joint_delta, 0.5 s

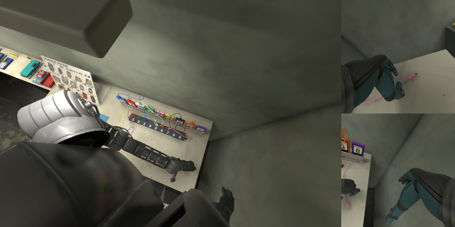R joints -54 12 4 142 5 -52 9, 251 -266 257, -1 0 -100, 100 0 -1, 96, tips 15 -12 123, 21 106 124, 4 106 125, -13 107 122. L joints -7 6 -61 75 -26 -31 43, 230 -109 23, -3 -8 -100, -80 60 -3, 11, tips 17 -29 106, 18 -66 108, 6 -44 74, -10 -40 66. Torso joints 695. Base. Camera 191 42 970, 19 25 -95, 80 -59 0

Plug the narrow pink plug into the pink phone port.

R501500500500500500500500 L483439515408386539578493t500495500i500506499m500500499r500500500 B500500500
